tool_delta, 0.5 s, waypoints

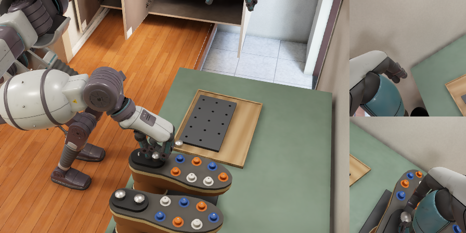R -50 856 755, 0 100 1, 96 0 -26, 8, tips 22 37 153, 25 76 155, 9 55 79. L 187 706 1305, 0 100 0, -97 0 26, 119, tips 22 14 152, 30 -130 154, 6 -130 154. Base. Camera 1052, 0 69 73, 100 0 0

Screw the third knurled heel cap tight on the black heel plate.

R498499500499501604492t503516496i502484495m500500500 L500500501500500500500 B500500500
